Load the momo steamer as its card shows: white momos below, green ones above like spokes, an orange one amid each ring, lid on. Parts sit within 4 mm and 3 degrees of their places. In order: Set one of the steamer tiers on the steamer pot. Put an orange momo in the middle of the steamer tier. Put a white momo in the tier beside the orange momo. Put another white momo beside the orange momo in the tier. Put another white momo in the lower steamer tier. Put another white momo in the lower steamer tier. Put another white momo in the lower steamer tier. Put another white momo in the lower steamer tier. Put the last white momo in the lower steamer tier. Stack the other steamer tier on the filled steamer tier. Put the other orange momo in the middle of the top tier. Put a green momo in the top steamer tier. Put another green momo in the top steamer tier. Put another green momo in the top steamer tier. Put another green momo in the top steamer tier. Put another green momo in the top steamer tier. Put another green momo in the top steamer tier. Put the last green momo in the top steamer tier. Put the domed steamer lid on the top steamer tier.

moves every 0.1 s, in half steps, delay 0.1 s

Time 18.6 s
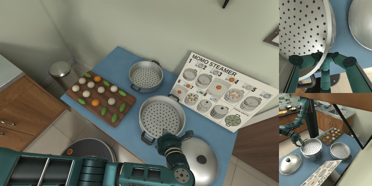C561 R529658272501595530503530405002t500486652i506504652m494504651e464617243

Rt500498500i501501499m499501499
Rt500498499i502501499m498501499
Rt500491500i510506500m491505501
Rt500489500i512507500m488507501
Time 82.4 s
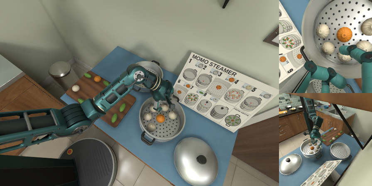C561 R529643317531595496406531513057t500529606i535520652m464521652e445608282

R386502571499506502500
R386502571499506502500
R386502571500506500500
R386500571500506500500
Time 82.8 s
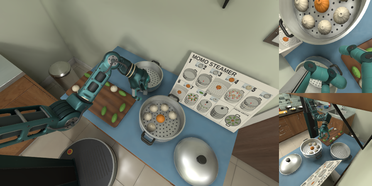C561 R505643331531595494407531517057t500529606i535520652m464521652e433612287

R385500568499506502500
R386500571500506503500
R388500571
R398500563499504502500
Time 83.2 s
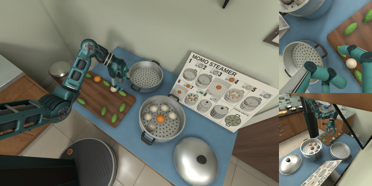C561 R481643346531595494407531521057t500529606i535520652m464521652e422612294

R411500553500504500500
R437500538500504500500
R462500523
R484500510
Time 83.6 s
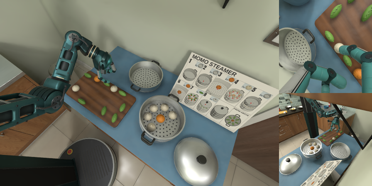C561 R464643356531595492408532523057t500529606i535520652m464521652e414609301

R496500502
hold
hold
R500504500
R500516500e500514500
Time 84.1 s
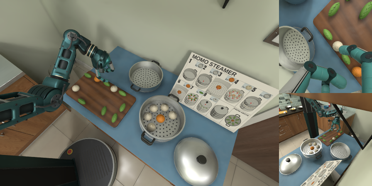C561 R463643356530595492408531523057t500529606i535520652m464521652e413609303

R500532500e500532500
R501544498e500544500
R500554500e501546498
R500552500e501544498
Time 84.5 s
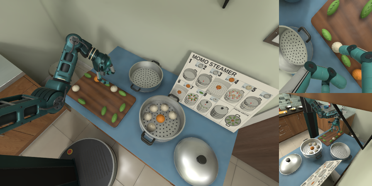C561 R463649356530595492408531523057t500529606i535520652m464521652e413614303

R500546500e500544500
R500542500e500544500
R500542500e500544500
R500544500e500544500
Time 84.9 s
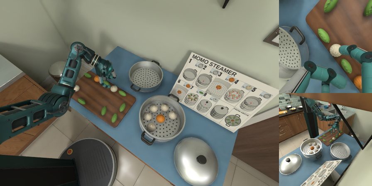C561 R463659356530595492408531523057t500529606i535520652m464521652e413623302

R500542500e500544500
R500536500e502542501
R500524500e502536501
hold
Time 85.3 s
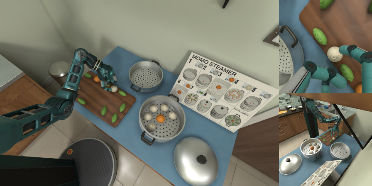C561 R463668356530595492408531523057t500529606i535520652m464521652e413633302

hold
hold
hold
hold
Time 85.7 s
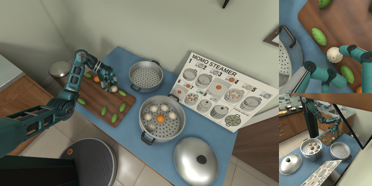C561 R463669356530595492408531523057t500529606i535520652m464521652e413635303

R500526500
R500548500
R500548500
R500532500
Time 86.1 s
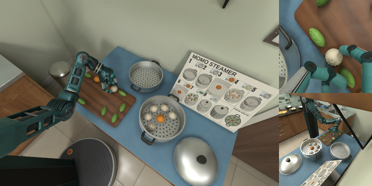C561 R463674356530595492408531523057t500529606i535520652m464521652e413635302

R500518500502500501500
hold
hold
hold
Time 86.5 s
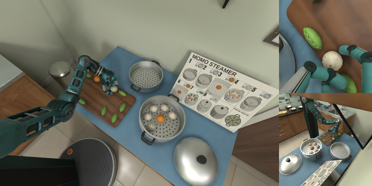C561 R463679356530595493408531523057t500529606i535520652m464521652e413636301

Ri492495500m509495500
hold
hold
hold
Ri495497499m504498500
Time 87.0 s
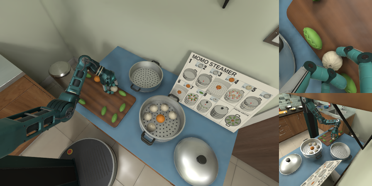C561 R463678356530595493408531523048t500529606i529517653m471517652e413636301

Ri493496499m506497500
Ri491495499m507496500
Ri490494498m508495499
Rm509495497
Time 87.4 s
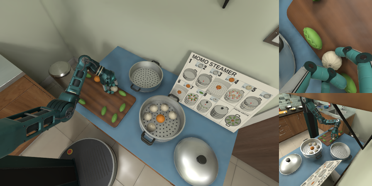C561 R463678356530595493408531523045t500529606i527516653m472516654e413636301

Ri490494496m509495496
hold
hold
R500480500
R500458500
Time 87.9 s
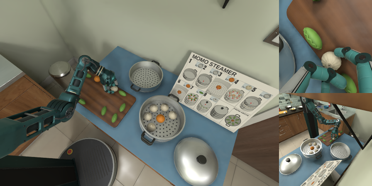C561 R463679357530595493408531523043t500529606i526515653m474515653e413636301

R500440500
R498438499
R500458500
R500484500
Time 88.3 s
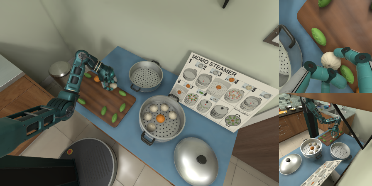C561 R463668356530595493408531524042t500529606i525514652m474515652e414635303

hold
hold
R511494491500504500500
R525484479500508500500
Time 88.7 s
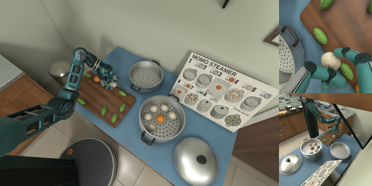C561 R463666356530595493408531523041t500529606i524514652m474515652e414634303

R550466459500512500500
R570452441500518500500
R590440424500524500500
R602434416500528500500
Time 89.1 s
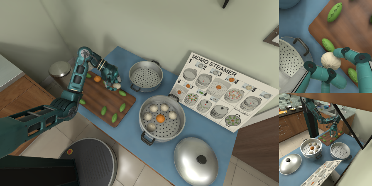C561 R472660349529595490410531531041t500529606i524514652m474515652e419634302

R605430413498528499500
R605432413498528499500
R605442413498528499500
R603456412500528500500
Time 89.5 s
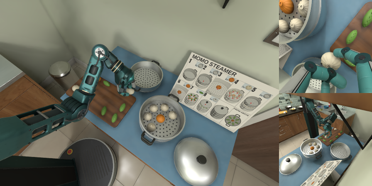C561 R494646331527595485418531549041t500529606i524514652m474515652e433629300

R603472412500528500500
R606484411498528499500
R605494413498528499500
R603500414500528500500
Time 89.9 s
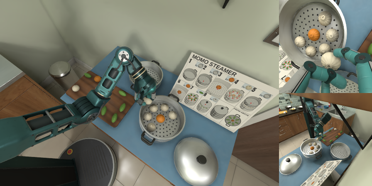C561 R516639312522595479430531564041t500529606i524514652m474515652e449622296

R601512417500526500500
R595528421500526497500
R577548437500520497500
R554564454500514497500
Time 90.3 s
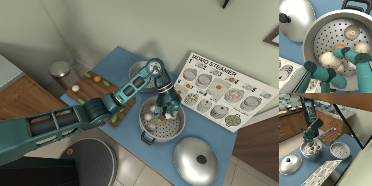C561 R537642294517595475444531577041t500529606i524514652m474515652e463611289

R531568476501508498500
R512562492
R503550503
R500542503
